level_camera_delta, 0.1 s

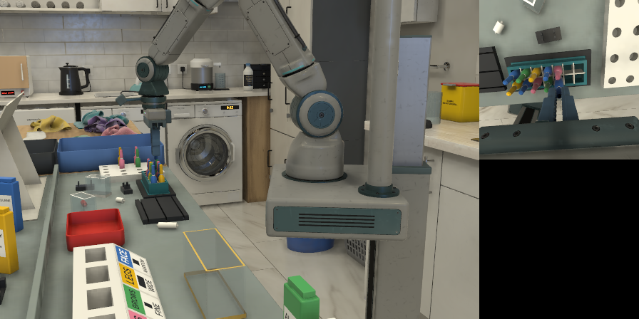R -235 273 1373, 0 100 0, -30 0 95, 8. Base. Camera 381, 0 21 98, 100 1 0

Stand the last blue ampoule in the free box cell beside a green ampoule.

R500506500500500500499 B500500500
